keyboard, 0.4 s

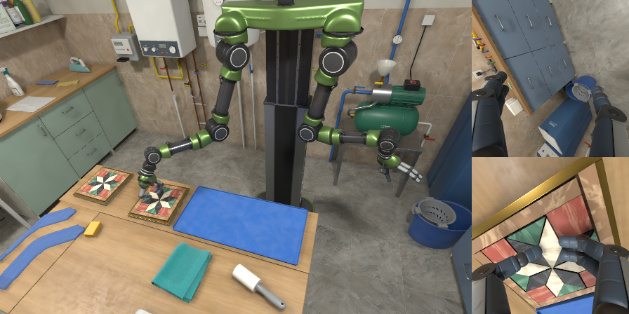R -516 996 907, 0 100 -1, 65 1 76, 23, tips 0 -20 129, 12 19 131, -12 20 131. L 686 921 849, 59 71 -38, -39 66 64, 126, tips 0 75 145, 12 -74 147, -12 -74 147. Base. Camera 1874, -6 65 76, 100 9 0

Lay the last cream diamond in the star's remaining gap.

R> r3 s1 x3 thumb 0 -9 4 index 0 6 3 middle 0 7 3
